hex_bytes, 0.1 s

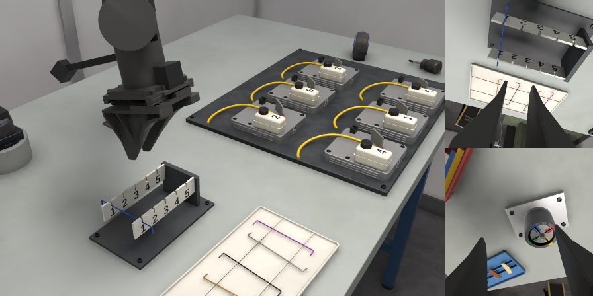R -281 360 225, 4 100 -6, 67 2 75, 75. L -112 340 530, 18 96 -20, 54 8 84, 26. Camera 483, 0 54 84, 100 -1 0

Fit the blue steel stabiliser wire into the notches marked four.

80080080080080080000086D75F889800800800A7A
